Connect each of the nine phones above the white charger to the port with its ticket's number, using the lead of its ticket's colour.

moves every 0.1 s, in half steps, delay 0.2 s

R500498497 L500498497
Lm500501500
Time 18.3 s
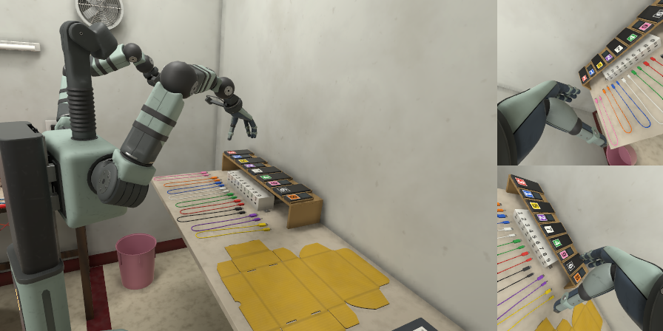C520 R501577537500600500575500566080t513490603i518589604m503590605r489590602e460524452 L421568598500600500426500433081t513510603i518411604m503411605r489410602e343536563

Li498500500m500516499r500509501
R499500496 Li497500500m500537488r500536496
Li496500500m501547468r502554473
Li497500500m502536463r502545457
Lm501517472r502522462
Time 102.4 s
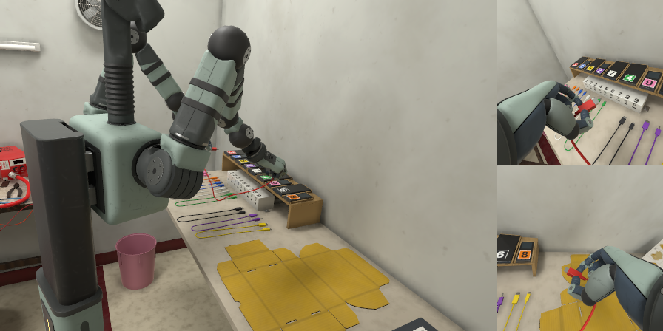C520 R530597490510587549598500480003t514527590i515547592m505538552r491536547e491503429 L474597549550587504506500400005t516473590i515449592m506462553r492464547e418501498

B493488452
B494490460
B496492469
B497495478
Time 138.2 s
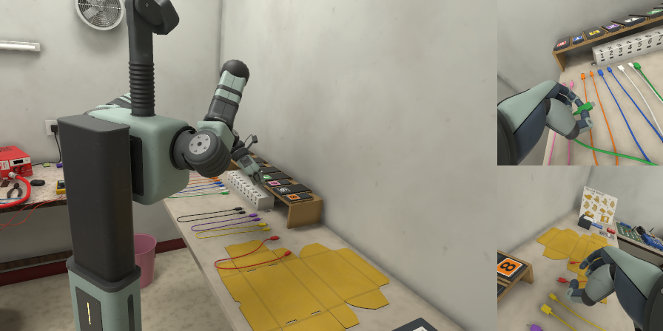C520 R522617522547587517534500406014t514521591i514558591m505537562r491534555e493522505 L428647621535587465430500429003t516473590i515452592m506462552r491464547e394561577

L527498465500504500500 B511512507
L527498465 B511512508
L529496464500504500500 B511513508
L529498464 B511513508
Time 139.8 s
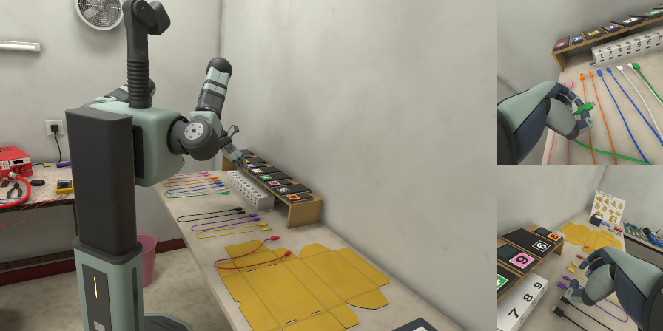C520 R506617558545587521543500410014t514521591i514558591m505537562r491534555e478522539 L429647621536587465430500429003t516473590i515452592m506462552r491464547e397548595

L525498467500504500500 B510511507
L526498469 B510511507
L525498467500502500500 B510511507
L524498469500502500500t499495498i501506496 B510511506
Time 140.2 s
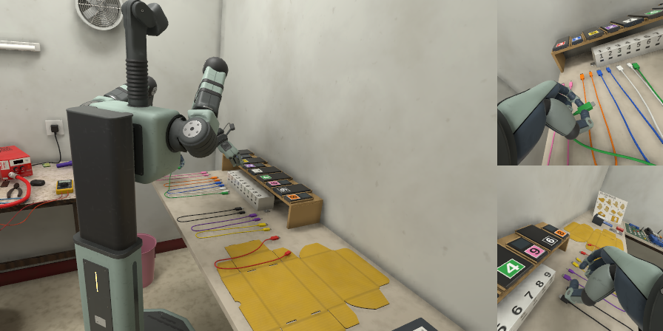C520 R501617567545587522545500411014t514521591i514558591m505537562r491534555e474522547 L428647621535586464429500429003t516473590i515452592m506462552r491464547e397547599

L522500473500504500500 B509510506
L522498473 B509510506
L520498474 B508509506
L519498473500502500500 B508509506
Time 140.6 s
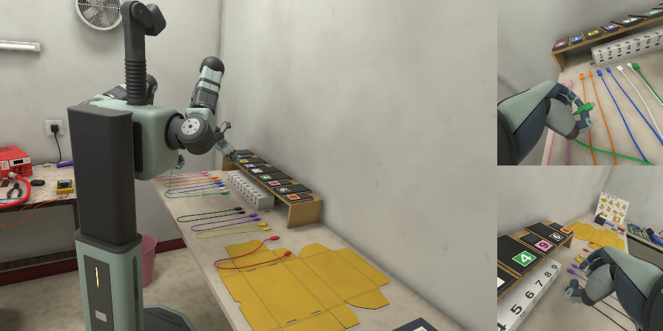C520 R497617575544587523547500412014t514521591i514558591m505537562r491534555e471522554 L429647621535586464429500429003t515473590i515452591m506462552r491464547e397546602

L519498476 B508509506
L518498477500502500500 B507508505
L516500478500504500500 B506507504
L516498478 B506507504
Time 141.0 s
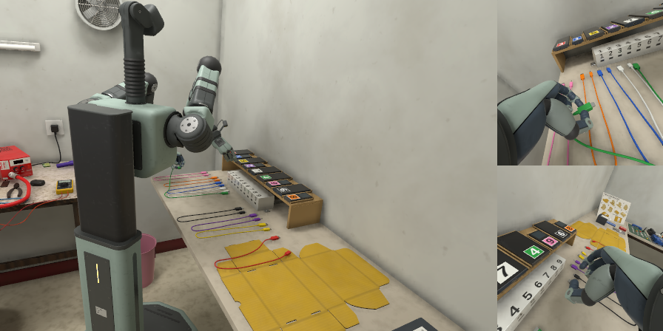C520 R494617581544587524548500412014t514521591i514558591m505537562r491534555e467522560 L429646621536586465430500429003t515473590i515452591m506462552r491464547e396545605

L515498479 B506507504
L511500482 B506506504
L511500485500502500500 B505505504
L511498487 B505505503
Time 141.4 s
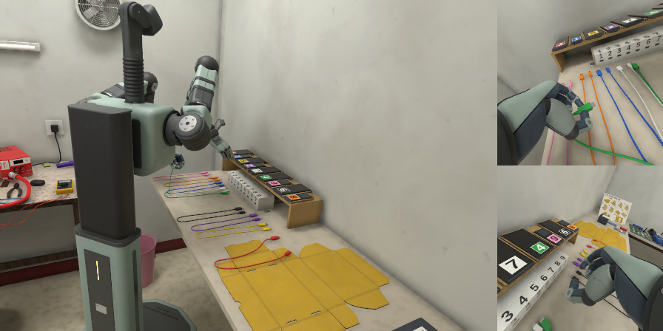C520 R491617585544587524549500413014t514521591i514558591m505537562r491534555e465522564 L429647621536586464430500429003t515473590i515452591m506462552r491464547e396544606

L510498486 B504505502
L508498487 B503504502
L507498490500502500500 B503503502
L506498491 B502502502
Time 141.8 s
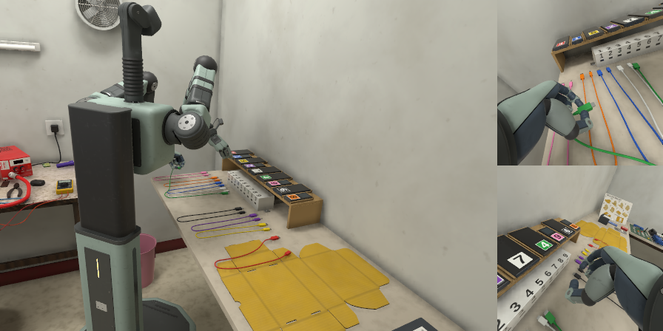C520 R489617589543587525550500413014t514521591i514558591m505537562r491534555e463522568 L429647621535586464430500429003t515473590i515452591m506462552r491464547e396544608

L505498494 B502502501
hold
L502498496
Le508504497
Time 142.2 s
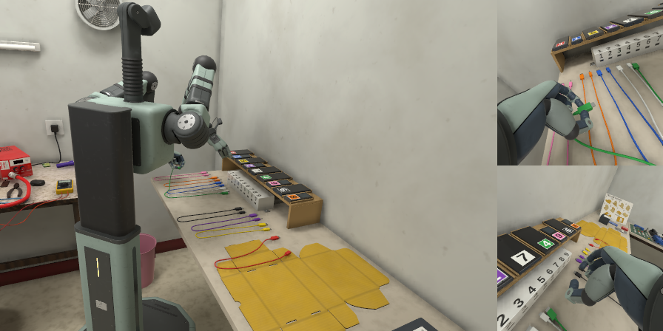C520 R488617590543587525550500414014t514521591i514558591m505537562r491534555e462522569 L429646621535586464429500429003t515473590i515452591m506462552r491464547e396544608

hold
hold
hold
hold
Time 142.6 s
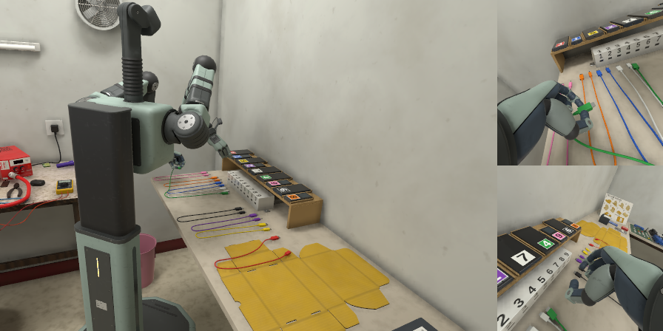C520 R488617590543587525550500414014t514521591i514558591m505537562r491534555e462522569 L429646621535587464429500429003t515473590i515452591m506462552r491464547e397544608

hold
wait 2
R494514502500504500500 L491498509500496500500e481498511
R487532506500508500500 L482500520500492500500e465496520
R479550515500512500500 L475502527500490500500e467500519
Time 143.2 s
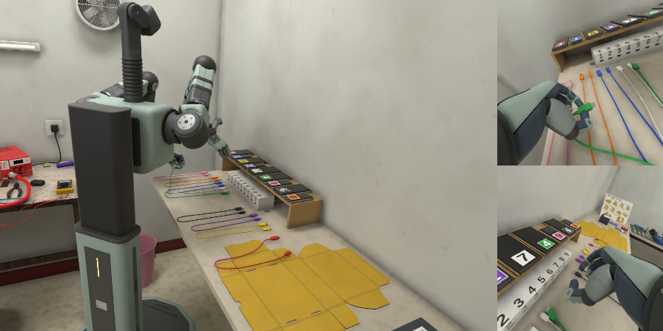C520 R488617590543587525550500413014t514521591i514558591m505537562r491534555e462522569 L429647621535586464430500429003t515473590i515452591m506462552r491464547e397544608

R475566520502516499500 L475502527500490500500
R475582520502518499500 L484500516500492500500
R477592516500520500500
R482594510500520500500
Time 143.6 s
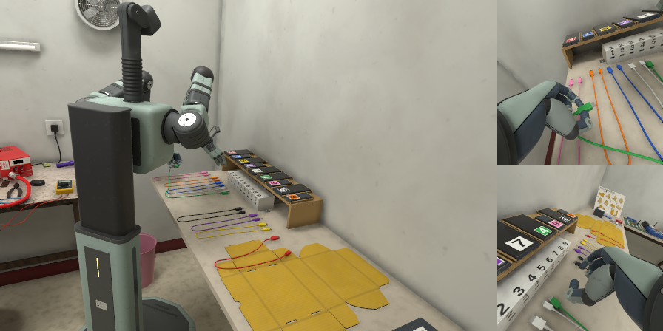C520 R484627593545587521542500409014t514521591i514558591m505537562r491534555e459532577 L425647627538586467434500424003t515473590i515452591m506462552r491464547e390543611

R490590507503518500500e496596529
R495578503503514500500e509586520
R499564498500510500500
R500548497
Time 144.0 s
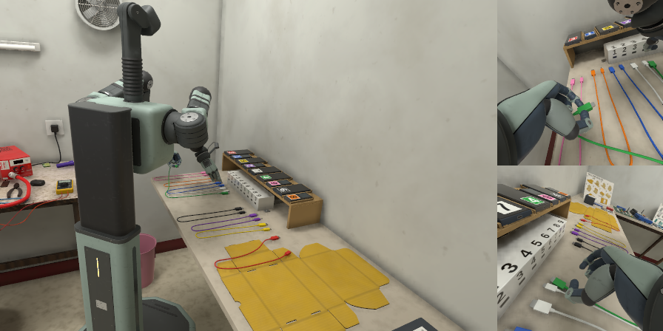C520 R480650597549586513527500404014t514521591i514558591m505537562r491534555e457553585 L424647627538586467436500423003t515473590i515452591m506462552r491464547e390543612

R500534497
R500516497
R500504497
hold
